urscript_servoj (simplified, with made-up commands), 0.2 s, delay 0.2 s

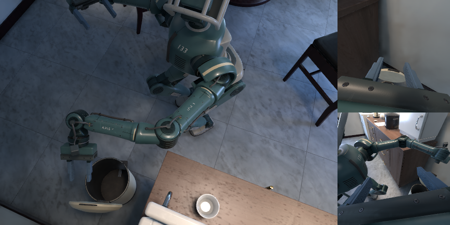R joints 89 36 -38 88 -43 91 -46, 386 -92 1061, -28 87 -40, 89 39 23, 110. L joints 101 30 -95 65 44 -100 -88, 653 365 853, 35 74 -58, 90 -43 0, 50. Torso joints 122. Camera 425 610 1707, -17 -37 -91, -92 40 0
right: servoj([1.5611, 0.6301, -0.6563, 1.5284, -0.7459, 1.5923, -0.8047])
right: rq_move(0)
left: servoj([1.7639, 0.5245, -1.6635, 1.1352, 0.7648, -1.7467, -1.5356])
left: rq_move(139)
set_torso([0.122])

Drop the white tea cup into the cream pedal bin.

left: servoj([1.9046, 0.9006, -1.5826, 1.6666, 0.8303, -1.7539, -1.7130])
left: rq_move(98)
